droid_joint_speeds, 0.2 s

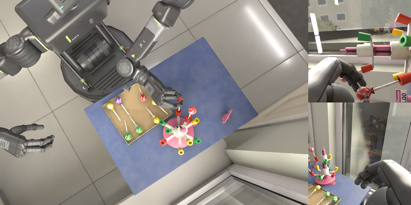R joints 123 102 -68 119 -57 60 -155, 401 -329 1063, 22 63 -74, 93 8 35, 47, tips 15 16 124, 23 77 126, 7 78 125, -10 40 66, -21 39 60. L joints 139 13 -124 118 29 -95 73, 597 86 952, 68 62 -39, -73 51 -46, 20, tips 15 -30 124, 23 -66 125, 6 -65 125, -10 -43 56, -22 -42 51. Torso joints 128. Camera 667 -87 1899, -13 10 -99, 67 74 -1

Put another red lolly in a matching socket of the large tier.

[0.00, 0.01, -0.01, 0.00, 0.00, 0.00, 0.00, 0.51, 0.000, 0.000, 0.000, 0.000, 0.000, 0.000, 0.000, 0.000, 0.000, 0.000, 0.000, 0.000, 0.000, 0.000, 0.000, -0.12, 0.01, 0.05, -0.03, -0.08, -0.05, -0.05, 0.95, 0.000, 0.000, 0.000, 0.000, 0.000, 0.000, 0.000, 0.000, 0.000, 0.000, 0.000, 0.000, 0.000, 0.000, 0.000, 0.002]
